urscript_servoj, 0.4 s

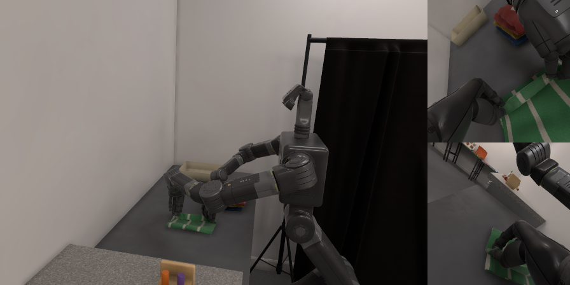R joints 59 44 -86 109 89 -32 -36, 361 -23 33, 2 26 -97, 8 96 26, 0, tips 17 37 124, 21 53 126, 8 51 127, -13 47 122, -28 49 109. L joints 68 6 -73 54 81 -69 -46, 534 -29 34, -1 21 -98, -4 98 21, 0, tips 15 -36 125, 21 -50 125, 2 -49 125, -12 -47 122, -28 -49 109. Torso joints 315. Base. Camera 178 1270 760, 15 -96 -26, -98 -17 6
servoj([1.0216, 0.7718, -1.5080, 1.8968, 1.5569, -0.5624, -0.6300]) # right
rq_move(255) # right
set_thumb([0.017, 0.037, 0.124]) # right
set_index([0.021, 0.053, 0.126]) # right
set_middle([0.008, 0.051, 0.127]) # right
set_ring([-0.013, 0.047, 0.122]) # right
set_little([-0.028, 0.049, 0.109]) # right
servoj([1.1901, 0.1014, -1.2770, 0.9423, 1.4140, -1.2091, -0.8062]) # left
rq_move(255) # left
set_thumb([0.015, -0.036, 0.125]) # left
set_index([0.021, -0.050, 0.125]) # left
set_middle([0.002, -0.049, 0.125]) # left
set_ring([-0.012, -0.047, 0.122]) # left
set_little([-0.028, -0.049, 0.109]) # left
set_torso([0.315])
set_base([0.000, 0.000, 0.0000])

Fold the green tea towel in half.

servoj([1.0239, 0.7719, -1.5139, 1.8939, 1.5627, -0.5571, -0.6362]) # right
set_thumb([0.020, 0.074, 0.105]) # right
set_index([0.019, 0.031, 0.116]) # right
set_middle([0.005, 0.038, 0.120]) # right
servoj([1.1875, 0.1008, -1.2773, 0.9416, 1.4123, -1.2058, -0.8081]) # left
set_thumb([0.020, -0.074, 0.105]) # left
set_index([0.018, -0.028, 0.114]) # left
set_middle([0.005, -0.039, 0.120]) # left
set_little([-0.028, -0.050, 0.109]) # left
set_base([0.000, 0.000, -0.0005])
